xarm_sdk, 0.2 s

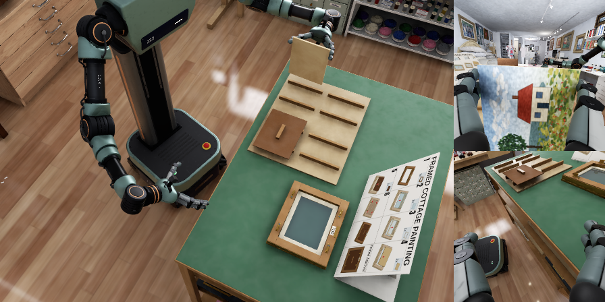R 557 -303 892, 17 85 -50, 97 -24 -8, 126, tips 0 -91 135, 12 89 137, -12 90 136. L 530 363 1044, 25 -96 16, -97 -25 0, 126, tips 0 82 141, 12 -83 141, -12 -84 140. Base. Camera 1137 -702 2153, -39 38 -84, 72 69 -2
right.set_servo_cartesian([556.9, -303.3, 891.6, -170.4, -59.6, 67.9])
right.set_gripper_position(850)
right.move_thumb(0.0, -90.6, 135.2)
right.move_index(11.5, 89.5, 136.5)
right.move_middle(-11.5, 89.9, 136.2)
left.set_servo_cartesian([530.0, 362.9, 1044.2, 0.2, -80.9, 104.3])
left.set_gripper_position(850)
left.move_thumb(0.0, 82.4, 141.0)
left.move_index(11.5, -82.8, 141.0)
left.move_middle(-11.5, -83.6, 140.4)
base.move(0.0, 0.0, 0.0)

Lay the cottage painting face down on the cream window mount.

right.set_servo_cartesian([564.7, -259.6, 900.9, -166.3, -68.5, 66.7])
right.move_thumb(0.0, -90.0, 135.4)
right.move_index(11.5, 89.6, 136.4)
right.move_middle(-11.5, 89.7, 135.9)
left.set_servo_cartesian([539.0, 310.7, 1052.0, 1.4, -80.4, 100.6])
left.move_thumb(0.0, 75.0, 144.5)
left.move_index(11.5, -77.7, 143.0)
left.move_middle(-11.5, -77.4, 143.4)
base.move(0.2, -0.1, 0.0)
